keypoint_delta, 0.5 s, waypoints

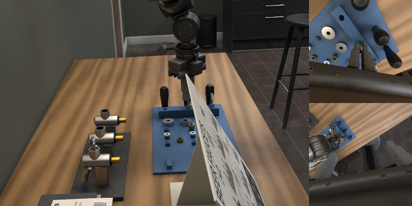R 98 41 1326, 0 100 0, 36 0 93, 110. L 76 479 1139, 0 100 0, 74 0 67, 6. Camera 552, -2 40 92, 100 5 0

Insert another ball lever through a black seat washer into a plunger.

L495448495495500495504500503
